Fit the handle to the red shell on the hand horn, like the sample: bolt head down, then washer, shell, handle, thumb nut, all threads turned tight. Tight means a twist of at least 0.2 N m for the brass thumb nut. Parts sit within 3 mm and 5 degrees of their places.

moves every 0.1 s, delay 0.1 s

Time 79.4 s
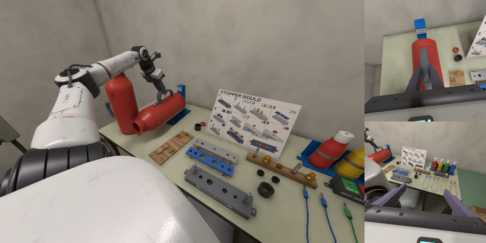C535 R570519179530553579592504462128e539554103 L471570439527587542583501445026e423526343 E554535

hold
hold
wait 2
L499500500500500500524
hold
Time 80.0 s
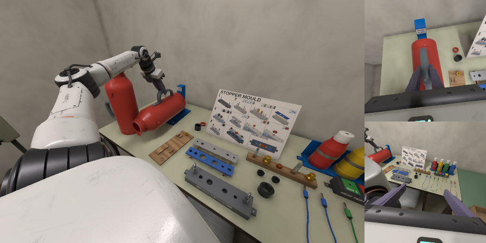C535 R570519179531553579592504462128e539554103 L471570439527587542583500445026e423526343 E554535

hold
hold
hold
hold
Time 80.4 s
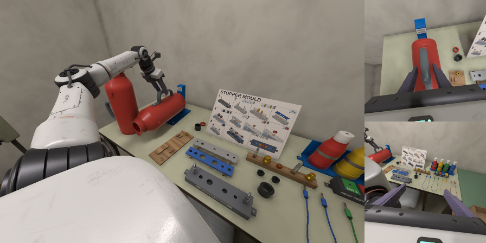C535 R570519179530553579592504462128e539554103 L470570439527587542583500445050e423526343 E554535

hold
L499494497
L497485495
L496478493
L495474491500500500487
L501478487
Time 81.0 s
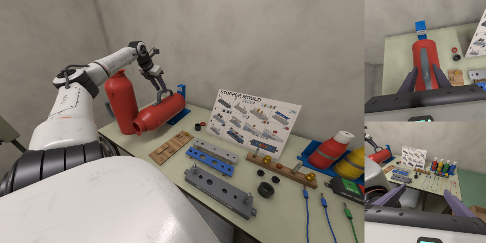C535 R570519179530553579592504462128e539554103 L469563436527587542583501445050e422527342 E554535

L510485484499500501500
L521500481499499501500
L532516478498499501500
L534529479498499501500
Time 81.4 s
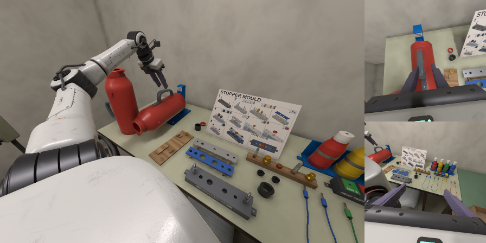C535 R570519179531553579592504462128e539554103 L474558430526587542584501445037e421528342 E554535

L531536480
L526541481499499500500
L522543482
L521544482498500500500
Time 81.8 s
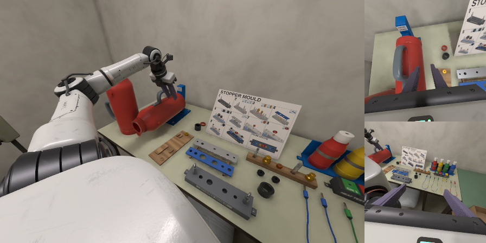C535 R570519179531553579592504462128e539554103 L487574421524588541585502447037e420533342 E554535

L521544482
L520543481499499500500
L520543480
L520542479499500500500e509485505
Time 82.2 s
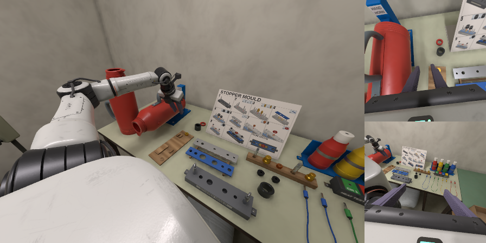C535 R570519179530553579592504462128e539554103 L497596412522589539586501449037e421533342 E554535

L519542479498500500500e515480507
L517539484e523480510
L514535491499499500500
L510529497
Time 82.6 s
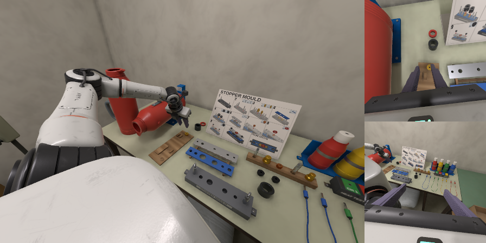C535 R570519179531553579592504462128e539554103 L505614404522590538586501449037e431524346 E554535

L507523501
L503513502
L501505501
hold
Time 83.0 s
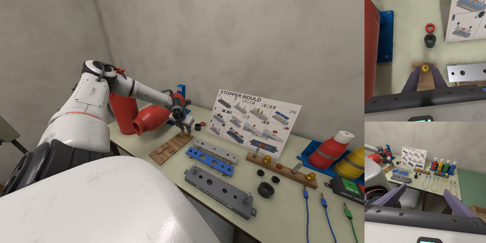C535 R570519179531553579592504462128e539554103 L508622404521590538586501450037e437522348 E554535

hold
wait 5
L499499501
hold
hold
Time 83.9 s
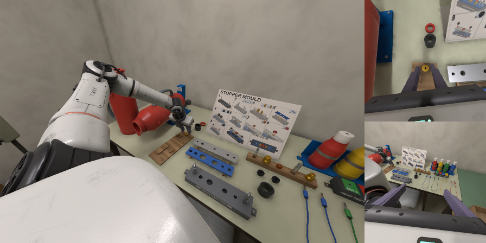C535 R570519179530553579592504462128e539554103 L508622404522590538586501449037e436523348 E554535

L501505502
L502510504500500499500
L503510505
L503509504
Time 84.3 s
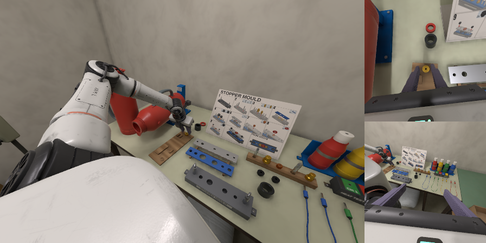C535 R570519179530553579592504462128e539554103 L508624405522590538586500450037e438523349 E554535

L502509503
L502508503
hold
L500501501
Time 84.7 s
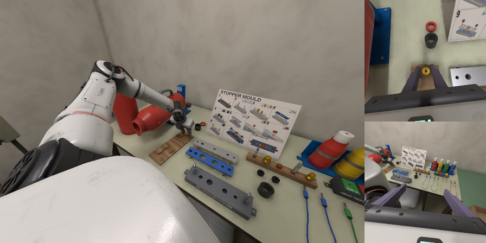C535 R570519179530553579592504462128e539554103 L509629407522590538586500449037e443523350 E554535

hold
L500500500500500500462
hold
hold
hold
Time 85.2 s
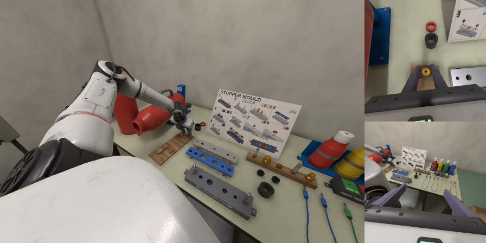C535 R570519179530553579592504462128e539554103 L509629407522590538586500450029e443523350 E554535

hold
hold
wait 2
L499492499
L498482499
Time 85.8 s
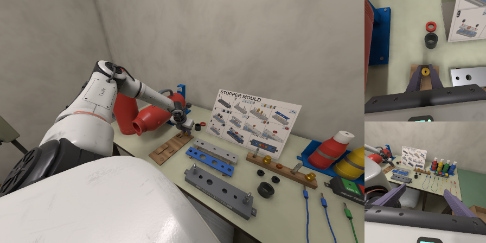C535 R570519179530553579592504462128e539554103 L509627407522590538586500450025e442523350 E554535

L497476499
L494473499500499500500
L489468501500497500500
L483465503500495500500
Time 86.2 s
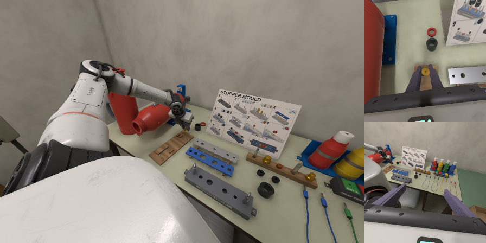C535 R570519179530553579592504462128e539554103 L506615407522590539587500451025e432523347 E554535

L478462504500493500500e470521489
L475460505500491501500e473530489
L473459506500491501500
L472459506500491501500
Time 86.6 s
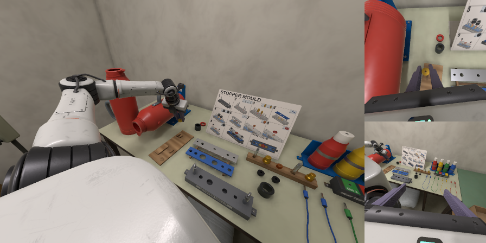C535 R570519179530553579592504462128e539554103 L496597409518590541592499461025e420536342 E554535

L469461505500490501500
L465463505500488501500
L461467505500487501500
L458470505500487501500
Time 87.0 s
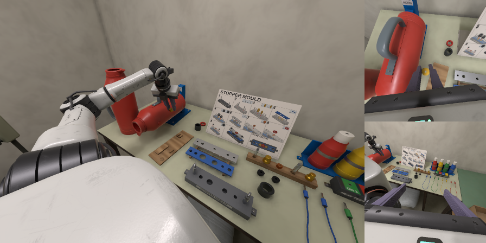C535 R570519179530553579592504462128e539554103 L481581411511590542597499477025e418547339 E554535

L456474507500487501500
L455478509500488501500
L460487510500490501500
L469496510500492501500
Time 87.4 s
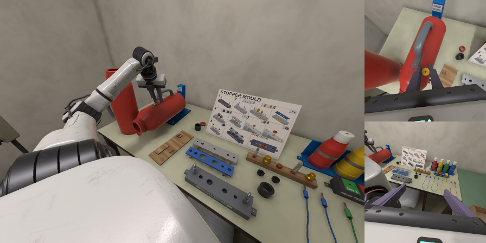C535 R570519179530553579592504462128e539554103 L463572414504590543600499493025e418552338 E554535

L481504508501495501500
L491510505501497501500
L497508502
hold
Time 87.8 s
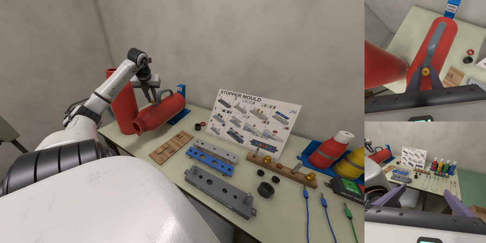C535 R570519179531553579592504462128e539554103 L458575416501590544600500499025e417554337 E554535

hold
hold
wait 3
L501501508
L501502515
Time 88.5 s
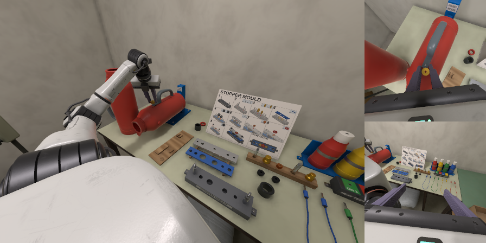C535 R570519179531553579592504462128e539554103 L458575417501590544600500499025e417553337 E554535

L501504515
L501506511
hold
L500501501
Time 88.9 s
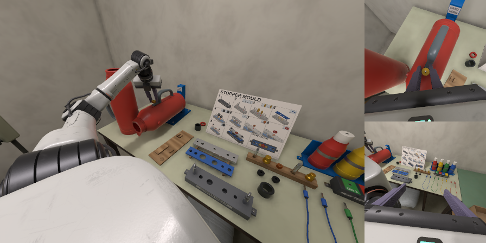C535 R570519179530553579592504462128e539554103 L458577422500590544600500499025e418550339 E554535

L500500500
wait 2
L500501500
L500502500
L500504500499500500500
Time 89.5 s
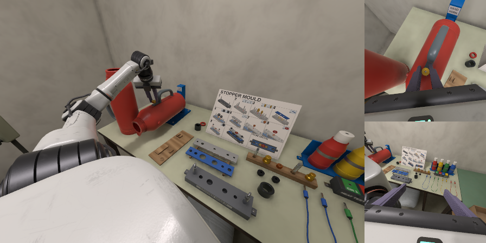C535 R570519179531553579592504462128e539554103 L458577422501590544600500499025e418550339 E554535

L500504500
L500503500
hold
hold
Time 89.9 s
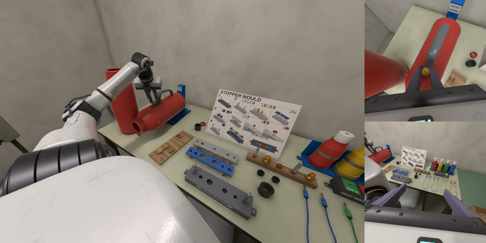C535 R570519179530553579592504462128e539554103 L458579422501590543600500499025e418550338 E554535

L500501500500500500510
L500501500500500500508
hold
hold
L500500500498500500500
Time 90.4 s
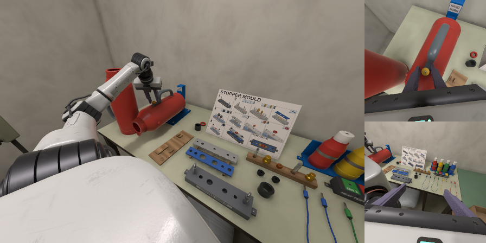C535 R570519179530553579592504462128e539554103 L458579422501590543600500499035e418551338 E554535

L500499499496500500500
L501499498492500500500
L501500498488500500500
L500500497486500500500
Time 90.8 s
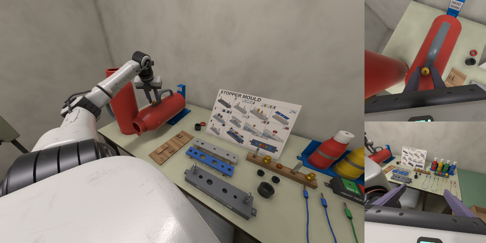C535 R570519179531553579592504462128e539554103 L458579422500593537600500499033e418545340 E554535

L499500496484500500500
L499499496484500500500
L500499497485500500500
L502500498488500499500
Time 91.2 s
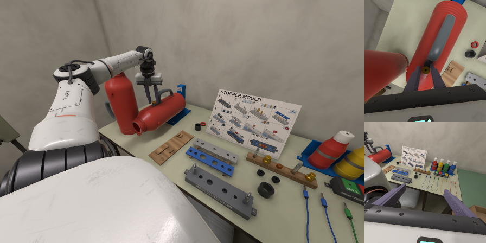C535 R570519179531553579592504462128e539554103 L457579420499599511600501499033e430518345 E554535

L502500499491500499500
L501500498494500500500
hold
L500500500
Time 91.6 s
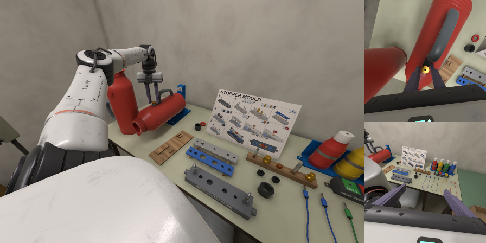C535 R570519179531553579592504462128e539554103 L458579420500600500600500499033e439515347 E554535

hold
hold
L500500500500496500500
L500500500500491500500
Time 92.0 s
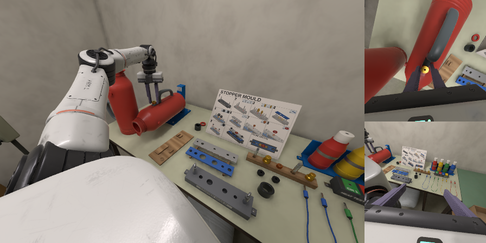C535 R570519179530553579592504462128e539554103 L458579420500600499600500501033e439515347 E554535

L500500500500481500500
L500500500500471500500
L500500500500463500500
L500500500500457500500e498501499
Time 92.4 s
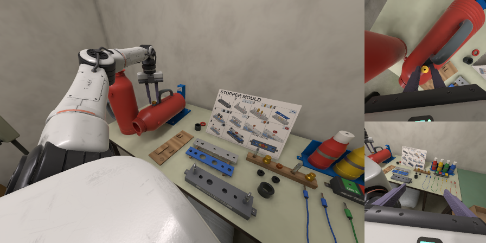C535 R570519179530553579592504462128e539554103 L458579420500600499591500541033e440515347 E554535

L500500500500455500500
L499501500500454500500
L500500500500454500500
L501499500500454500500
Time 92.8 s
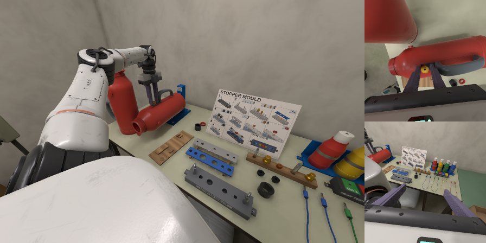C535 R570519179530553579592504462128e539554103 L458579420500600500543500590033e439515347 E554535

L500500500500454500500
L500500500500454500500
L500500500499453500500e503501501
L500500500499453500500
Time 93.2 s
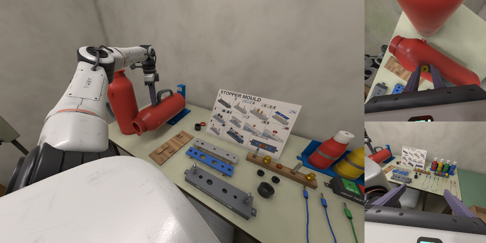C535 R570519179531553579592504462128e539554103 L458579420500600500473500596033e440514347 E554535

L499501499500454500500
L500500500500456500500
L500500500499462500500
L500500500500471500488
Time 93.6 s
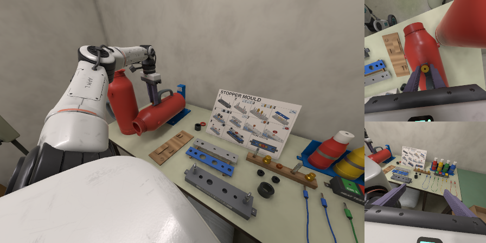C535 R570519179531553579592504462128e539554103 L458579420500600499420501560033e441513347 E554535

hold
L500500500500502500500
L500500500500517500500
L501500500500529500500
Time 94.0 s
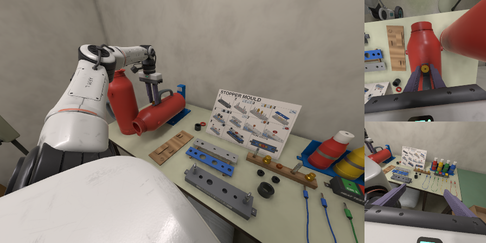C535 R570519179530553579592504462128e539554103 L458579420500600500420501559025e440513347 E554535

L500500500500541500500
L500500500500549500500
L500500500500552500494e498505501
L500500500501554500500
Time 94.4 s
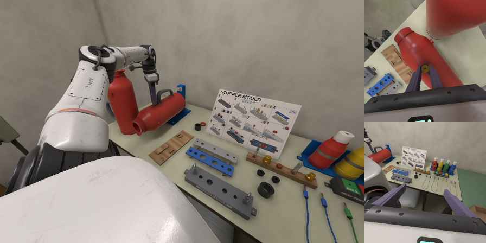C535 R570519179530553579592504462128e539554103 L458579419500600499477501597025e440514347 E554535

L499500501501554500500
L500500501500554500500
L500500501500553500500
L500500502501553500500
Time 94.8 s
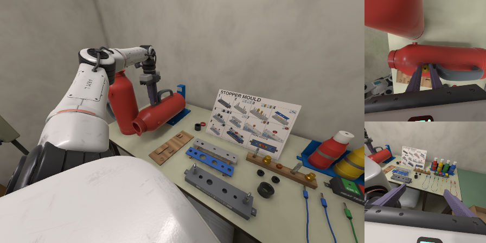C535 R570519179530553579592504462128e539554103 L458579419500600499556501583025e440515347 E554535

L500500502501554500500
L500500502501554499500
L500500502501554499500e496505500
L500500502501554499500
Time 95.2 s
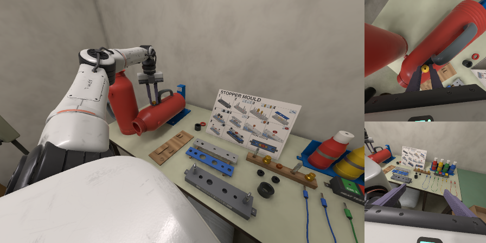C535 R570519179531553579592504462128e539554103 L458579419500600499597500526025e440515348 E554535

L501500502501553500500
L501500502501553500500
L501500501501554499500
L501500501500554499500
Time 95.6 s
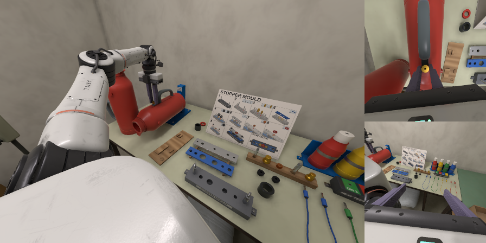C535 R570519179530553579592504462128e539554103 L458579419499600499585500447025e439516348 E554535

L501500501500554499500
L501500501500554500500
L501500501501553499500e497503501
L501500501501553499500
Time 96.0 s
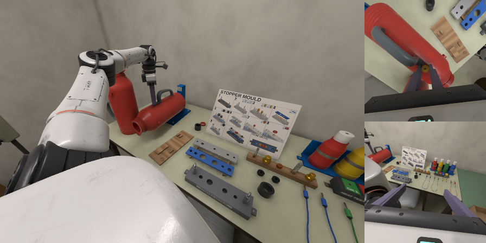C535 R570519179530553579592504462128e539554103 L458579419500600499509499400025e439517348 E554535

L501500501500554499500
L501500501500554500500
L501500501501554500500
L501500501501554500500
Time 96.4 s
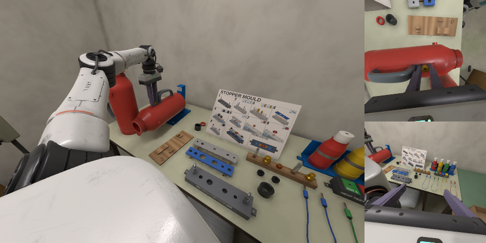C535 R570519179531553579592504462128e539554103 L458579420500600499433499426025e439517348 E554535

L501500501500554499500e499504500
L501500501500552500500
L501500501501543500500
L501500501501532499500
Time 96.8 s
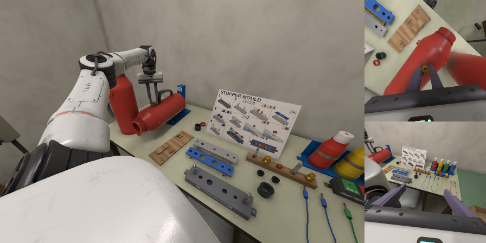C535 R570519179530553579592504462128e539554103 L458579420499600499401499485025e439518348 E554535

L501500501500518499500
hold
hold
L501500500501496500510
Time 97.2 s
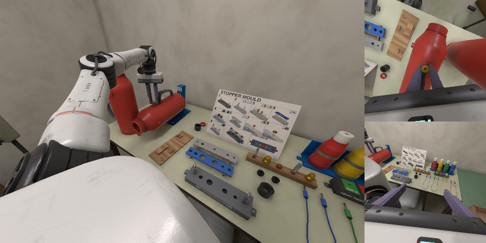C535 R570519179531553579592504462128e539554103 L458579420500600499400500508025e439518348 E554535

L501500500501490500509
L501500500500481499500
L501500501500471499500
L499500500500459500500
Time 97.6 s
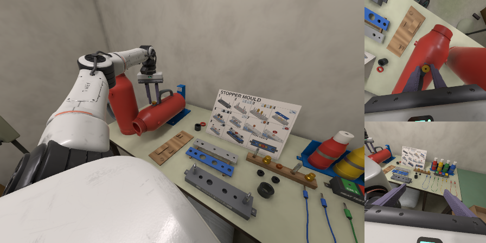C535 R570519179530553579592504462128e539554103 L458579420500600500402500480035e438518348 E554535

L499500500500451500500
L500500500500448500500e500502500
L500500500500446500500
L500500500500446500500
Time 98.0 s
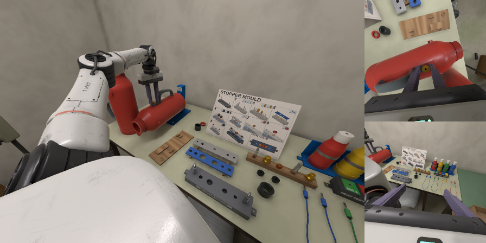C535 R570519179530553579592504462128e539554103 L458579420500600500445500417034e438518348 E554535

L500499500500447500500
L500500500500446500500
L500500500500446500500
L500500500500447500500
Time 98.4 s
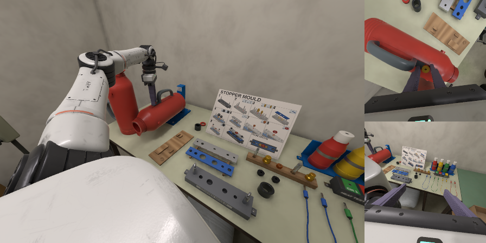C535 R570519179530553579592504462128e539554103 L458579420500600499514499401034e439517348 E554535

L500500500500447500500e499502500
L500500500500446500500
L499501500500446500500
L500500500500447500500
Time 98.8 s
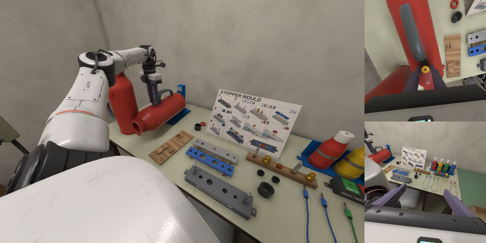C535 R570519179531553579592504462128e539554103 L458579420500600499582499442034e439517348 E554535

L501500500500447500500
L500500500500446500500
L500500500500446500500
L500500500500446500500e500500501
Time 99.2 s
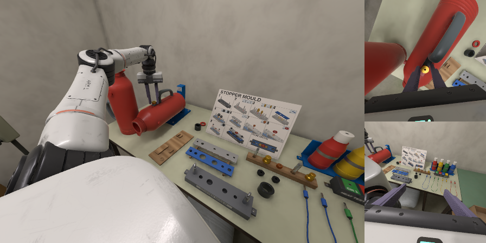C535 R570519179531553579592504462128e539554103 L458579420501600499595500531034e439515347 E554535

L500500500500447501500
L500500500500447500500
L500499500500446500500
L500500500500446500500
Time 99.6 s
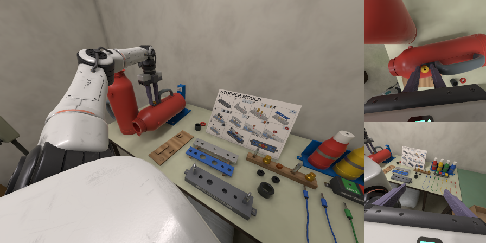C535 R570519179530553579592504462128e539554103 L458579420500600500552500586034e439515347 E554535

L500500500500447500500
L500500500499447500500e502501500
L500500500499446500500
L500501500500446500500
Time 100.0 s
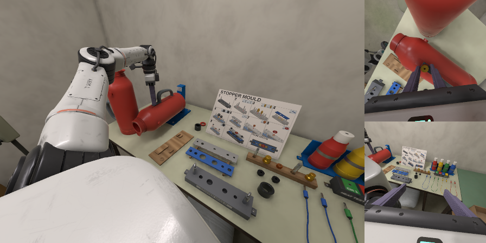C535 R570519179531553579592504462128e539554103 L458579420500600499463501593034e440514347 E554535

L500500500500448500500
L500500499500458500500
L500500500500470500487
hold
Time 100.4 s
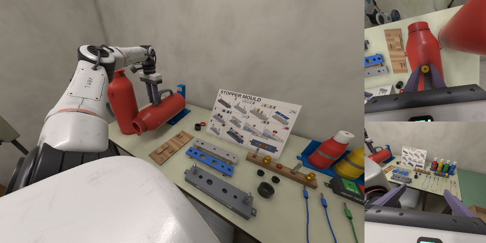C535 R570519179531553579592504462128e539554103 L458579420500600500415500552034e440513347 E554535

L500500500500502500500
L500500500500517500500
L500500500500529500500
L500500500500541500500
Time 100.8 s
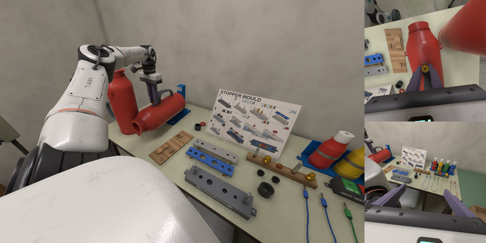C535 R570519179530553579592504462128e539554103 L458579420500600500428500569025e440513347 E554535

L500500500500550500494e498505501
L500500500500553500500
L499500500500553500500
L499500501501553500500
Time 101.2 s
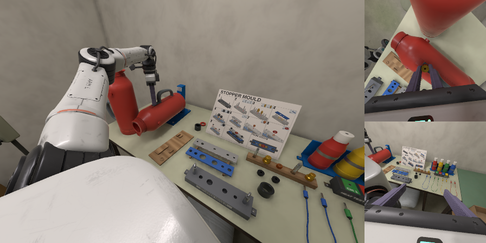C535 R570519179530553579592504462128e539554103 L458579419500600499488501599025e440514347 E554535

L499500501501554500500
L500500501501554500500
L500500502501553500500
L500500502501553500500
